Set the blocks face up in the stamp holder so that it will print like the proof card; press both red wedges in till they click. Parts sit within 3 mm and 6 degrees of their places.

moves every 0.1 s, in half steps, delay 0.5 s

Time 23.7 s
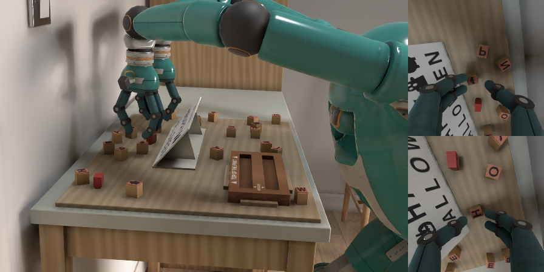C516 R474578580500600500408500540030t500476645i512523647m488523647e526508632 L468576533499600500408499540030t500524645i512477646m488477646e519514479

R500514500t500503500i500496500m500496500
R500508500t500504500i500495500m500495500
R500504500i500495500m500495500
Rt500504500i500495500m500495500
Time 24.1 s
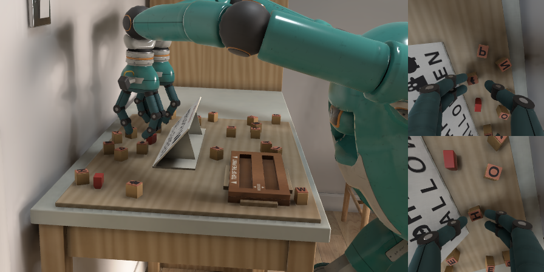C516 R474581580500600500408500540030t500476645i512523647m488523647e526509632 L468576533499600500408499540030t500524645i512477646m488477646e519514479

Rt500504500
Rt500502499i500498499m500498499
hold
Rt500503500i500496499m500498500
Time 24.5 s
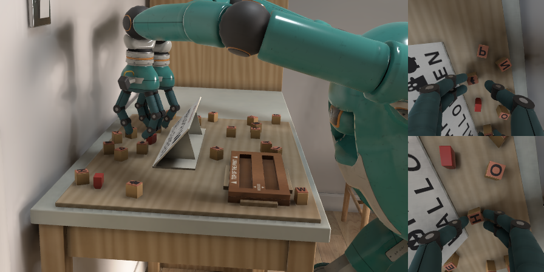C516 R473583580500600500408500540024t500479645i512520647m488520647e525510632 L468576533499600500408499540030t500524645i512477646m488477646e519514479

Rt500503500
R500494500m500499500
R501486499t500503499m500499500
R504468496500494500500i500495499
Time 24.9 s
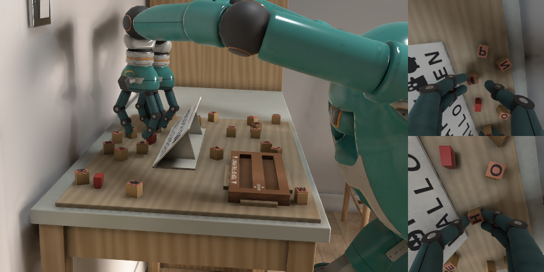C516 R473583580500600500408500540019t500481645i512518647m488516646e525510632 L468576533499600500408499540030t500524645i512477646m488477646e519514479

R510452490499486501500
R523442475500466503500e511474500
R541438459503444506500e513466495
R557438444504424507500e511466491
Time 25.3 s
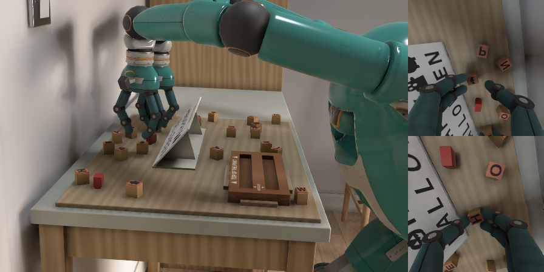C516 R473582580500600500408500540017t500482645i512518647m488514646e525510632 L468576533499600500408499540030t500524645i512477646m488477646e519514479

R565442435504410507500e508470488
R569452433506404508500e502476483
R569464433509406508500e497478477
R569478433510406507500e491482469
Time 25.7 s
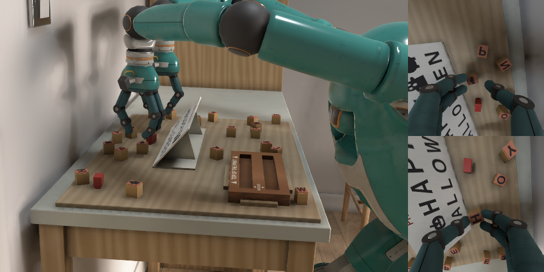C516 R477572577498600500403498523017t500482645i512518647m488514646e527506632 L468576533499600500408499540030t500524645i512477646m488477646e519514479

R569490430510404507500e488484464
R569502430513404507500e483486454
R568508432516406507500e479488444
R569516430516406507500e477492437
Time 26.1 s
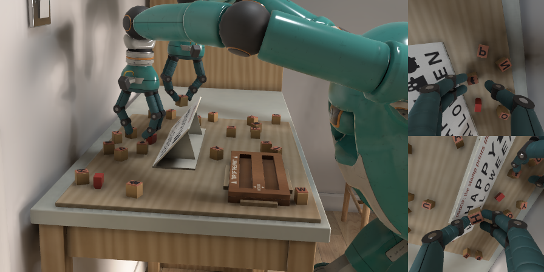C516 R493559561490600501414492450017t500482645i512518647m488514646e528498628 L468576533499600500408499540030t500524645i512477646m488477646e519514479

R568524432517406505500e477494431
R568528432519406507500e477496420
R569530430521406507500e478498410
R568532432523408505500e484502401
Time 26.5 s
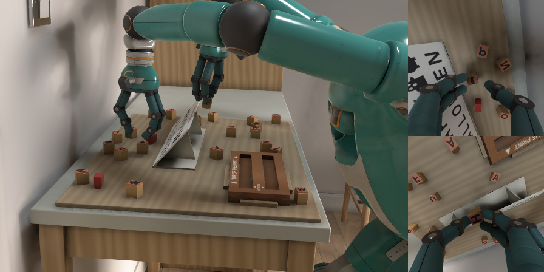C516 R507558546483599502468497405017t500482645i512518647m488514646e525495618 L468576533499600500408499540030t500524645i512477646m488477646e519514479

R566532433523410505500e491504397
R561530439523416505500e498504401
R554528446520426505500
R539520462514450502500
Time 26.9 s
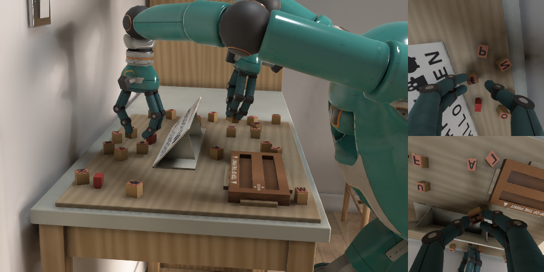C516 R520563532477597502529509405017t500482645i512518647m488514646e521494606 L468576533499600500408499540030t500524645i512477646m488477646e519514479

R522512480509472503500
R508504491503488500500
hold
hold
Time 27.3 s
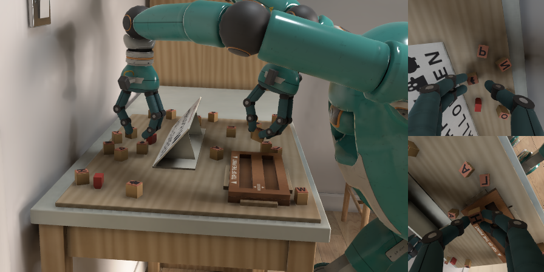C516 R534570518471596503579525444017t500482645i512518647m488514646e519494584 L468576533499600500408499540030t500524645i512477646m488477646e519514479

hold
hold
hold
hold
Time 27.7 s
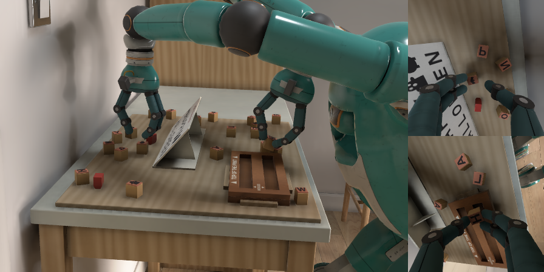C516 R539572514470595503588529462017t500482645i512518647m488514646e520496574 L468576533499600500408499540030t500524645i512477646m488477646e519514479

R496508499497504500500 L506508494
R493516496494506497500 L511516491
R494520497496506499500 L508518491
R499518499 L503516497501498499500
R503512500500500500500 L500516500
R503508500 L500518500
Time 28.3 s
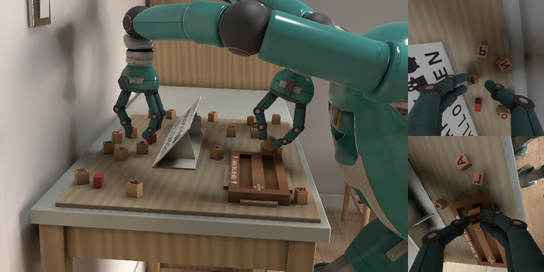C516 R538572514470595502588529461017t500482645i512518647m488514646e520496575 L468576533499600500408499540030t500524645i512477646m488477646e519514479

R503504500 L500516500
R503500500498500496500 L500514500t500496500i500504500m500504500
R500500500498500487500 Lt500495500i500505500m500505500
R496500502498500476500 L500504503t500495500
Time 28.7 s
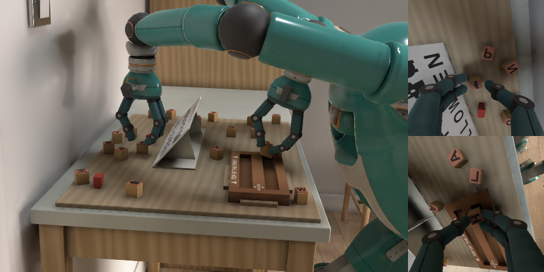C516 R538576514470596501587527458017t500482645i512518647m488514646e518498575 L469580532500600500408500539030t500524645i512477646m488477646e519515476

R493502502496500469500 L500502503t500495500i500505500m500505500
R490504502498500468500 L500502500t500498500i500501500m500501500
R492506503499500472500e485528533 Lt500498499i500502499m500502499
R493506504498500479500 Lt500496499i500502499m500504499
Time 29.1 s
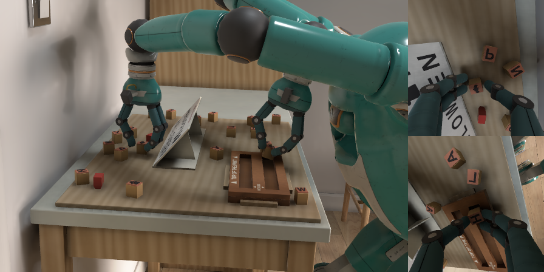C516 R538577514473596500587525458017t500482645i512518647m488514646e518499575 L469583532500600500408500539027t500522645i512478646m488478646e518516476

R494506506498500487500 L500496500
R497506506 L500492500t500497499
R499502504 L500484500
R500500503500500503500 L500482500
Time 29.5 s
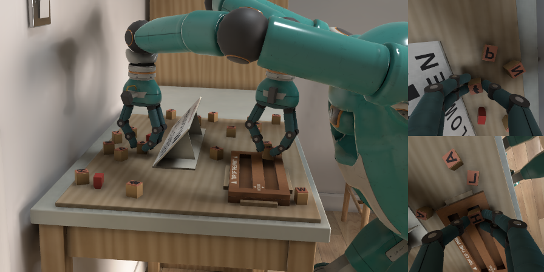C516 R537578514497600499591502458017t500482645i512517647m488514646e513507584 L469584532500600501408500539019t500518646i512483646m488481647e518517476

L500488500
hold
L500498500
hold
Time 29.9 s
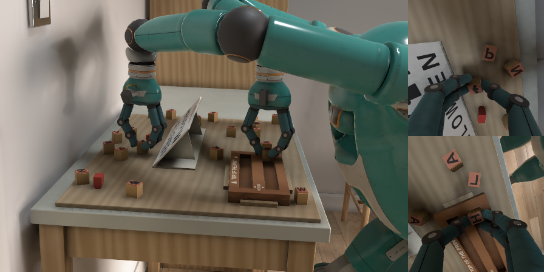C516 R536579515503600498591497458017t500482645i512517647m488514646e512509586 L469583532500600500408500539017t500517645i512484646m488481647e518516476

hold
hold
R500502500t500501500i500498499
Rt500499500i500499500
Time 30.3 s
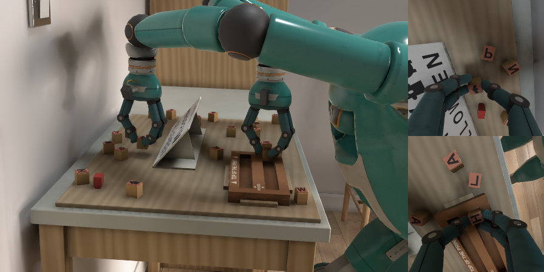C516 R536579515501600498591498458017t500482645i512518647m488514646e512509587 L469580532500600501408500539017t500517645i512484646m488481647e519515476

R500500500t500498500i500501500m500502500
R500496500t500497500i500503500m500503500
R500492500t500496500i500504500m500505500
R499488501500504500500t500499500i500501500m500503500
R497482509500518500500t500497500i500504500m500506501 L500494500
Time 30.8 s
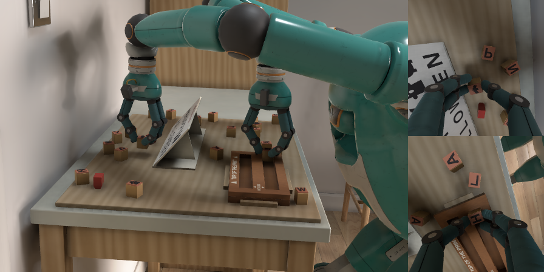C516 R536579515501600498591498458018t500481646i512518647m488514646e512509587 L469580532500600501408500539017t500517645i512484646m488481647e519515476

R495476520501536499500i500503499m500505500 L500486500
R494478533501558499500e512470536 L504466498499500499500
R491484544503578500500 L515448495
R490490551503590500500 L539434488498500493500
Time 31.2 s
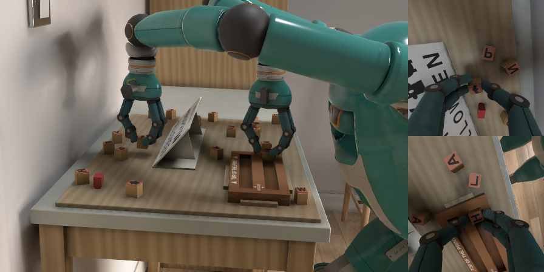C516 R536578515501600498591498458024t500478646i512521647m488517646e513509587 L469580532500600501408500539017t500517645i512484646m488481647e519515476

R490494551503594500500m500501500 L565430479500500489500
R490494551501594499500e521474553 L586440471498500484500e521450446
R491494553501596499500 L601450467498500482500
R491492553503594500500 L608472465498500482500
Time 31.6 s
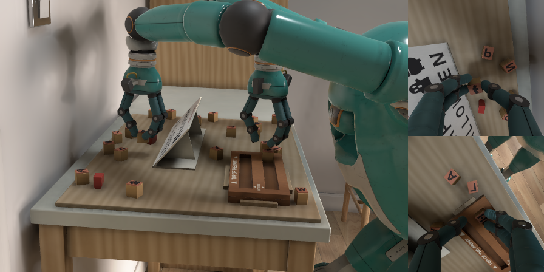C516 R535573522501600498566498425031t500475646i512524646m488522646e515503594 L471574532501600500408501539017t500517645i512484646m488481647e520512476

R490494551503594500500 L608492465500500480500
R490496551503596500500e529480550 L608512465498500479500
R490496551503594500500e531480549 L604526466498500479500e514500447
R490496551503594500500e529486550 L594540471498500482500
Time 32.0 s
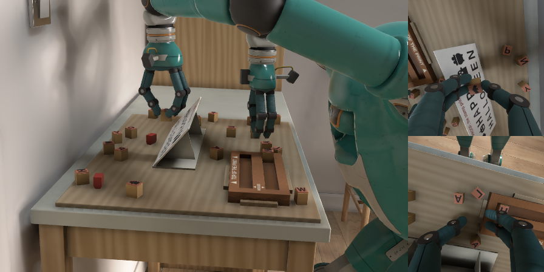C516 R532572533501600498501498400031t500475646i512524646m488523646e519498606 L488560526510599499409510540017t500517645i512484646m488481647e524502465

R490498551501594501500e531490549 L580548474498500484500
R490500548501588501500e525502546 L551550482
R491498541501576501500e517514543 L522542491500500494500
R494500530501552499500 L508530497
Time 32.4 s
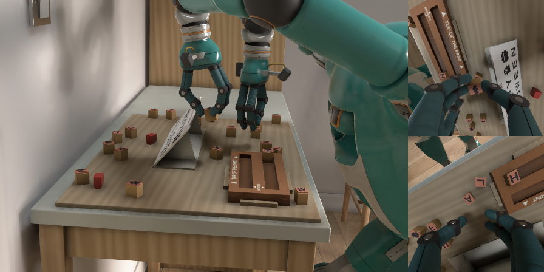C516 R530571544500600499437500423031t500475646i512524646m488523646e525494617 L511561519523597498411522540017t500517645i512484646m488481647e527500452

R496500516500528500500 L503516500
R499500504501512501500 L500506500
hold
R500500500500500500500
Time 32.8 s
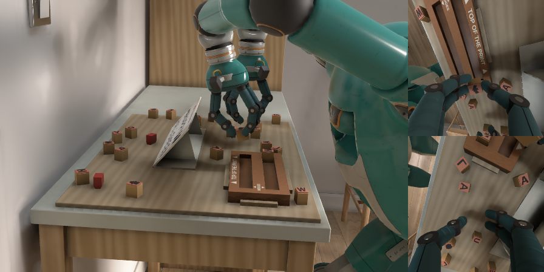C516 R528570555500600500403500476031t500475646i512524646m488523646e530495628 L523571515530595497413529539017t500517645i512484646m488481647e528503446

hold
hold
hold
hold
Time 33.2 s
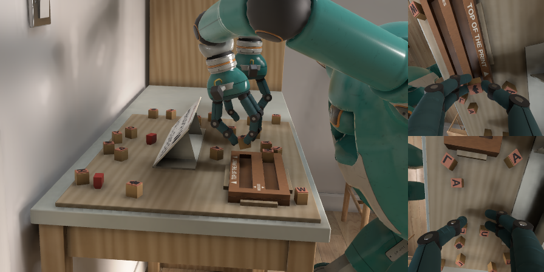C516 R528570557500600500401500489031t500475646i512524646m488523646e531495630 L524573515531595497413529539017t500517645i512484646m488481647e527504446

L504510501503500500500
L509520503507502498500
L507522501
L503518500
L500514500
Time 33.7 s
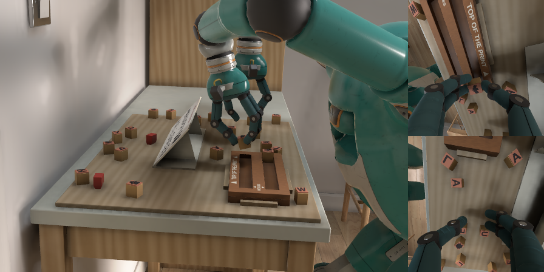C516 R528570557500600500401500489031t500475646i512524646m488523646e531495630 L523573515531595497413529540017t500517645i512484646m488481647e527504446

L497508500
L494502500
L494500500502500504500
L500500500502500513500
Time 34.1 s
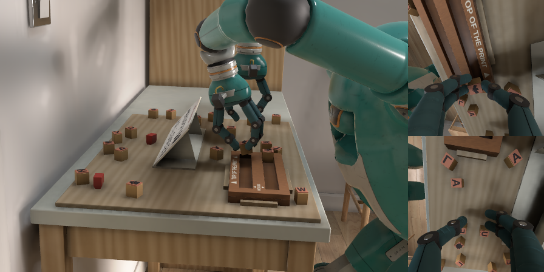C516 R528570557500600500401500489031t500475646i512524646m488523646e531495630 L525577515531595500413529541017t500517645i512484646m488481647e527507445

L503500500502500524500
L506500500504500531500
L510502501504500534500
L511504503503500528500
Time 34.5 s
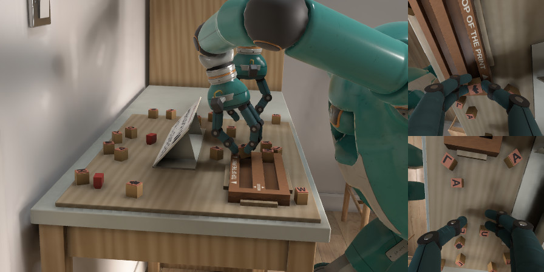C516 R528570557500600500401500489031t500475646i512524646m488523646e531495630 L524578515531595500413528541017t500517645i512484646m488481647e527507445

L510506504502500521500
L506506506
L503504506
L502502504
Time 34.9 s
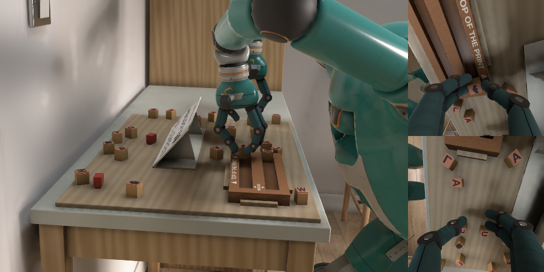C516 R528570557500600500401500489031t500475646i512524646m488523646e531495630 L525578515513599502410511542017t500517645i512484646m488481647e529504443

hold
hold
L500502500t500499500
Lm500501500
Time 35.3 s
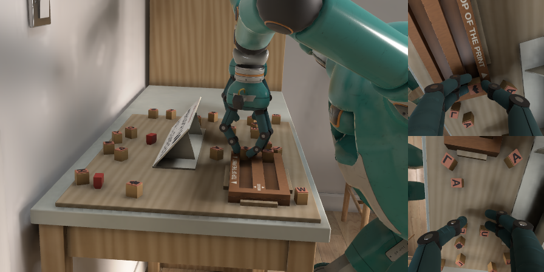C516 R528570557500600500401500489031t500475646i512524646m488523646e531495630 L526580516501600503409499542017t500517645i512484646m488481647e530501443

L500500500t500501500i500499500m500499500
R501500499 L500496500t500502500i500497500m500498500
R505500491500496500500 L500492500t500503500i500496500m500496500
R515502481500490500500 L499488499t500500499i500499500m500500499
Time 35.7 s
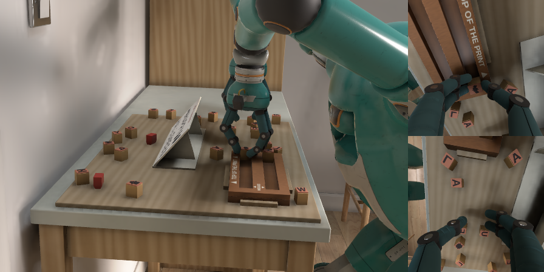C516 R528570557500600500401500489031t500475646i512524646m488523646e531495630 L526580516501600503409500542018t500518645i512484646m488481647e530501443

R532508461500478500500 L493480490500496500500t500504500i500496501m500497500
R547516442500468500500 L481470479500490500500t500504500i500496501e518484481
R549526437501468499500 L464468460500478500500
R543530447500472500500 L448472442499468501500t500502500i500497500m500499500
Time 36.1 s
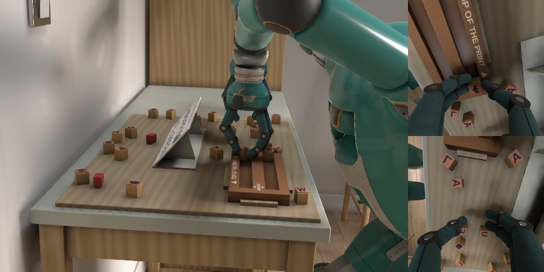C516 R528570557500600500401500489031t500475646i512524646m488523646e531495630 L526580516501600503409500542021t500519645i512483646m488480647e530501443

R526524467499482499500 L438478429497464500500
R512514487499492499500 L433484425497462500500
R503506497 L433490425497460500500
L432494424497460500500
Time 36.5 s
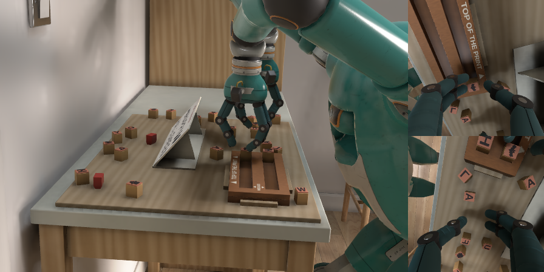C516 R536573547500600500404500472031t500475646i512524646m488523646e527494621 L523574513501600503407500537028t500523645i512479646m488477647e532499441

L436500431497464500500e515504478
L445502439497468500500
L462500458499478501500
L478502476499488501500
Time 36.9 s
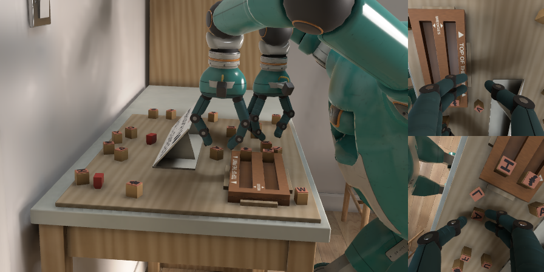C516 R541577541500600500408500461031t500475646i512524646m488523646e522495609 L508570496500600501400500506030t500524645i512477646m488477647e539500429

L490502490499494501500
hold
hold
hold
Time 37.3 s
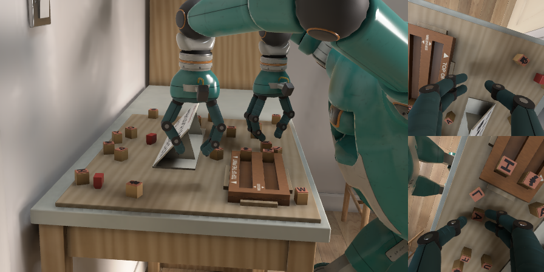C516 R540577541500600500408500461031t500475646i512524646m488523646e522495609 L497570484501600500401501484030t500524645i512477646m488477647e541501425

hold
R498502493500504500500
R497504489500508500500
R498508490
R500512497
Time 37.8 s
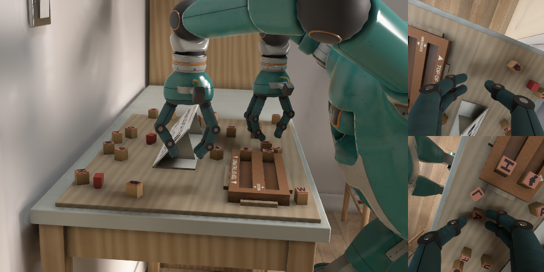C516 R540577541500600500408500461031t500475646i512524646m488523646e522495609 L495570482500600500402500480031t500524645i512477646m488477647e542502425

R500516500
R500518500e497502492
R500516500
R500512500t500504500i500496500m500497500
R501508501t500505500i500495500m500496500
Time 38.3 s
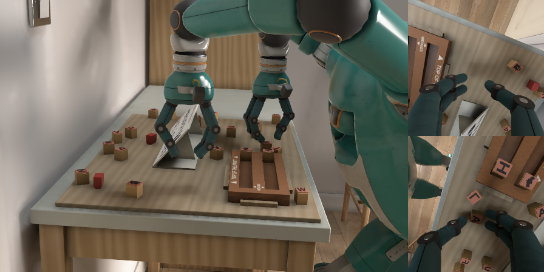C516 R540578539500600500407500464031t500475646i512524646m488523646e521495607 L495570482500600500402500480031t500524645i512477646m488477647e542502425

R500504500t500505500m500496500
Rt500505500i500495500m500496500
Ri500496500m500496500
Rt500503499i500499500m500499500
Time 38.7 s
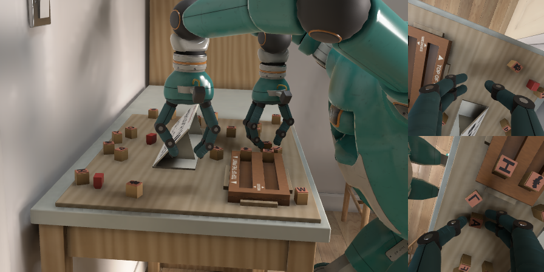C516 R540582539500600500407500464031t500475646i512524646m488523646e520496606 L495570482500600500402500480031t500524645i512477646m488477647e542502425

Ri500499499m500498499
Rt500504498i500498499m500497499
Rt500503499m500496499
R500494500i500499500
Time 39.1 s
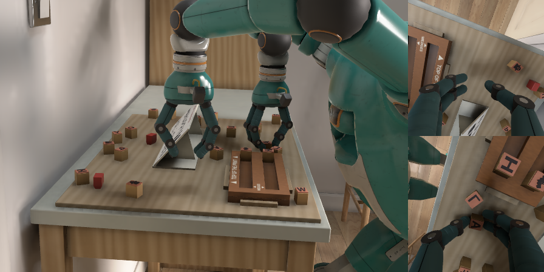C516 R540583539500600500407500464021t500481646i512519646m488519646e520496605 L495570482500600500402500480031t500524645i512477646m488477647e542502425

R500486500
R500472494
R498460487500502497500
R495456465500506489500
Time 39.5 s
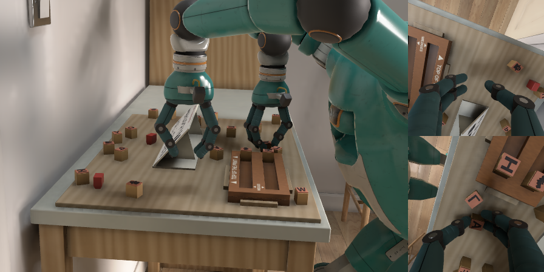C516 R540583539500600500407500464018t500483645i512516646m488519647e520496605 L495570482500600500402500480031t500524645i512477646m488477647e542502425

R489462439500508480500
R485476417499510475500
R485488406499512472500e478522427
R487498407501510473500
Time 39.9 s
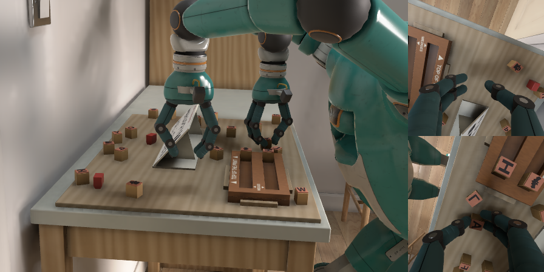C516 R540579539500600500407500464017t500483645i512515646m488519647e521495606 L495570482500600500402500480031t500524645i512477646m488477647e542502425

R487502418499510477500
R490504444498508484500
R495504470498504490500
R500502489
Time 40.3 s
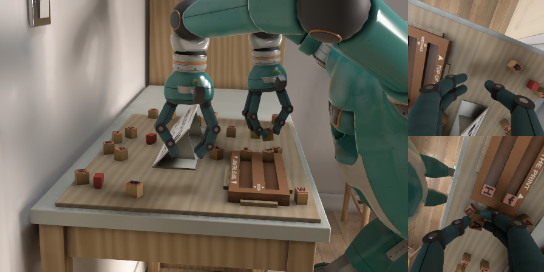C516 R538571524516599499405515471017t500483645i512515646m488519647e518497595 L495570482500600500402500480031t500524645i512477646m488477647e542502425

hold
hold
hold
hold
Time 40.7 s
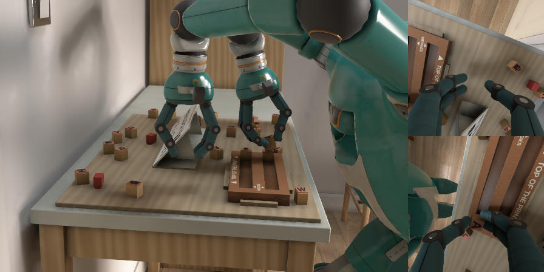C516 R536572509530595498407529476017t500483645i512515646m488519647e515503584 L495570482500600500402500480031t500524645i512477646m488477647e542502425

hold
hold
R499512499500500503500
R499522499500500506500
R499524499
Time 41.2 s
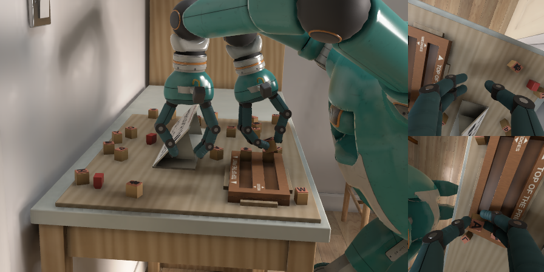C516 R536572509531595497407530477017t500483645i512515646m488519647e515503584 L495570482500600500402500480031t500524645i512477646m488477647e542502425

R497520500
R499514501
R497508500
R496502499
R494500500502500504500
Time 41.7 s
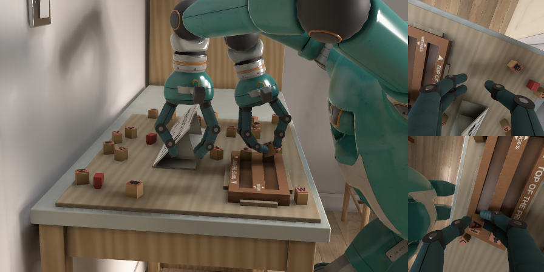C516 R536575508529596498407527477017t500483645i512515646m488519647e514504583 L495570482500600500402500480031t500524645i512477646m488477647e542502425

R499500501502500513500
R504502501502500524500e518462487
R507504501504500531500
R509506503502500532500
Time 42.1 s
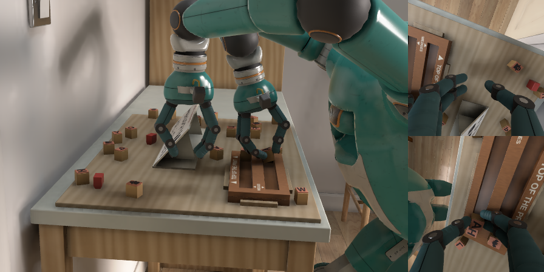C516 R535577508529596498407527477017t500483645i512515646m488519647e514505583 L495570482500600500402500480031t500524645i512477646m488477647e542502425

R510508504502500530500
R509508505502500521500 L500500500
R506506506503500511500
R504506504
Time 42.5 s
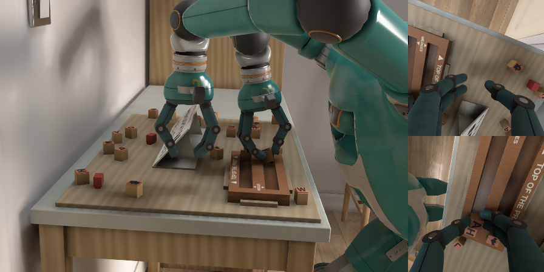C516 R535578509514599499404513477017t500483645i512515646m488519647e517499580 L495570482500600500402500480031t500524645i512477646m488477647e542502425

R502504504500500500500
hold
R500500500
hold
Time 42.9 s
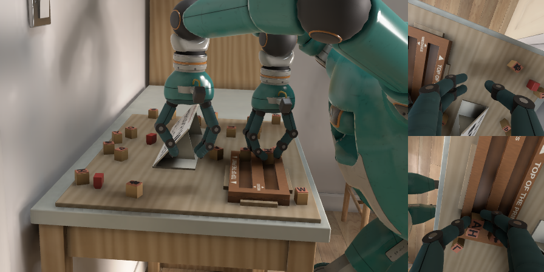C516 R537579509498600501403498477017t500483645i512515646m488519647e521493576 L495570482500600500402500480031t500524645i512477646m488477647e542502425

Rt500502500
Rt500501500m500499500
Rt500499500i500501500m500501500
Rt500498500i500503500m500502500
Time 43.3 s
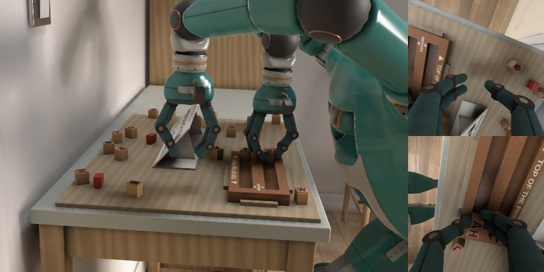C516 R537580510498600501403498477017t500483645i512515646m488519647e521493576 L495570482500600500402500480031t500524645i512477646m488477647e542502425

R500498500t500496500i500504500m500504500
R499492501i500504500
R496486504t500496500i500504501
R489474517t500497500i500504501
